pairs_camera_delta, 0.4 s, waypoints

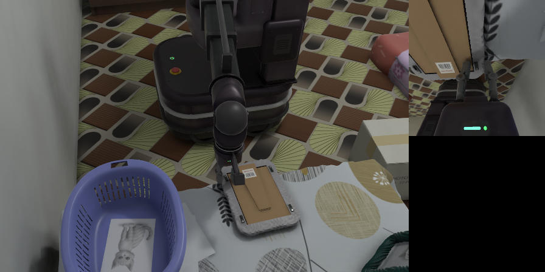R 55 102 961, -1 72 70, -97 16 -18, 24. Camera 773, 0 -72 -70

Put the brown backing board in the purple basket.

position x=+3 y=+8 z=-10 rotation rx=-6.6 ry=+1.3 rz=-1.4 grip=+32
